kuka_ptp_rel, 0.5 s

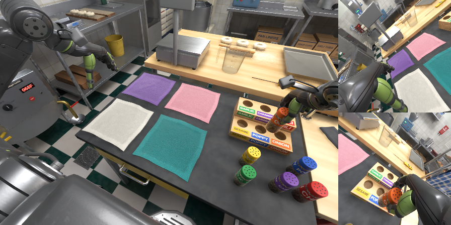R joints 84 46 -77 105 -123 80 -121, 549 -186 1037, 0 0 -100, 100 -1 0, 37, tips 16 19 124, 24 71 125, 6 71 125, -10 43 56, -22 42 51. L joints -1 80 35 121 81 -91 25, 380 416 1127, 0 0 -100, -100 0 0, 96, tips 15 12 123, 21 -106 124, 4 -106 125, -13 -107 122, -28 -104 102. Torso joints 444. Base. Head 25 48. Camera 94 34 1411, 60 28 -74, 42 -91 0

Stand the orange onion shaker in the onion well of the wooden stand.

R: PTP_REL {A1 -1.11, A2 2.62, A3 0.78, A4 -13.55, A5 3.53, A6 -8.49, A7 -14.37}
R: GRIP(22.2)
